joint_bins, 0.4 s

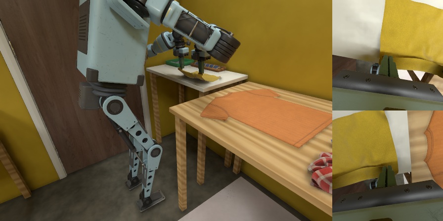R joints 66 35 -66 113 54 -99 68, 417 -145 870, 8 0 -100, 0 -100 0, 2. L joints 53 9 -50 104 32 -115 57, 419 43 871, 8 0 -100, -2 -100 0, 2. Torso joints 476. Base. Camera -293 -889 1127, 46 77 -44, 84 -54 -6

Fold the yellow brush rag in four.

119 131 126 134 135 127 133 0 126 137 115 135 148 131 145 0 128 128 128 128
